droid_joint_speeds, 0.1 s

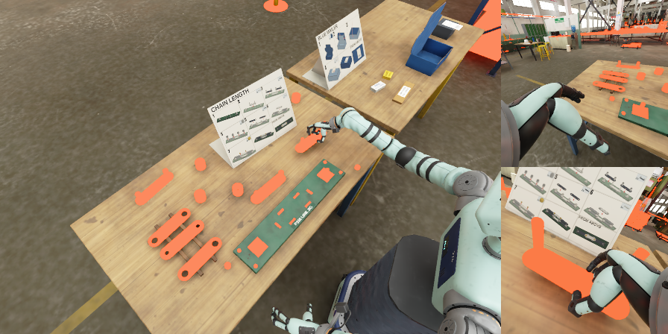R joints 45 45 2 70 71 -79 48, 661 -408 892, 15 40 -91, 94 -35 0, 27, tips 14 13 92, 13 68 92, 5 37 53. L joints 18 59 26 130 92 -106 110, 468 353 1050, 37 -53 -76, -82 -58 0, 81, tips 13 10 103, 18 -89 104, 3 -89 105. Torso joints 209. Base. Camera 504 533 1916, 27 -52 -81, -88 -47 0

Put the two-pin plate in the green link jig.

[0.03, 0.04, 0.00, 0.10, 0.05, -0.13, 0.13, 0.85, 0.000, 0.000, 0.000, 0.000, 0.000, 0.000, 0.000, 0.000, 0.000, 0.00, 0.00, 0.00, 0.00, 0.00, 0.00, 0.00, 0.00, 0.000, 0.000, 0.000, 0.000, 0.000, 0.000, 0.000, 0.000, 0.000, 0.000, 0.000, 0.000, 0.00]
